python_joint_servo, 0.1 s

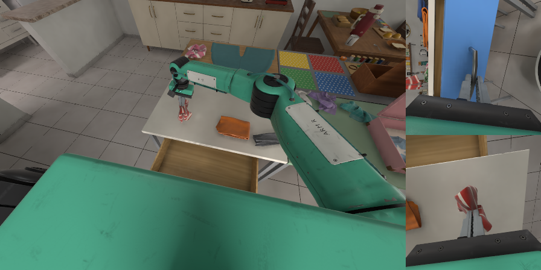R joints 83 -18 -99 47 -87 74 65, 620 237 967, 1 11 -99, 1 99 11, 2. L joints 9 29 -109 106 -63 -89 18, 200 64 719, 87 -15 -46, -46 5 -89, 12. Torso joints 725. Base. Head 12 58. Camera 122 17 1501, 52 11 -85, 21 -98 0
right.servo_j([1.455, -0.307, -1.734, 0.817, -1.522, 1.295, 1.128])
right.gripper.move(0.002)
left.servo_j([0.154, 0.514, -1.905, 1.842, -1.093, -1.561, 0.314])
left.gripper.move(0.012)
torso.move(0.725)
base.move(0.000, 0.000, 0.000)
head.move(0.208, 1.013)

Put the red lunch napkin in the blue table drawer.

right.servo_j([1.462, -0.301, -1.744, 0.896, -1.533, 1.293, 1.205])
right.gripper.move(0.000)
left.servo_j([0.153, 0.513, -1.907, 1.844, -1.089, -1.560, 0.307])
left.gripper.move(0.000)
